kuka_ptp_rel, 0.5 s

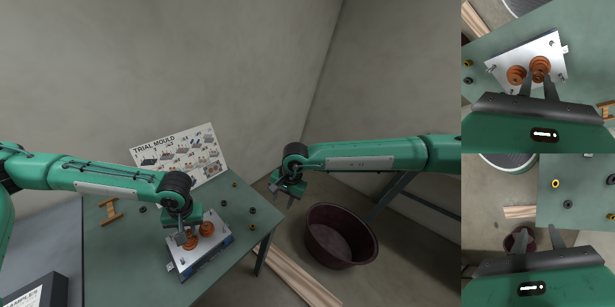R joints 107 45 -114 119 -86 74 -71, 496 -195 156, 0 -1 -100, 62 79 0, 44. L joints 96 41 -105 133 85 -79 98, 398 133 136, 1 0 -100, -10 99 0, 24. Torso joints 632. Base. Camera 143 -1 638, 81 -1 -59, -1 -100 0

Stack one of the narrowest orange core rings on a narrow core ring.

L: PTP_REL {A1 -0.09, A2 0.18, A3 -0.05, A4 0.02, A5 -0.13, A6 0.01, A7 -0.14}
L: GRIP(0.7)
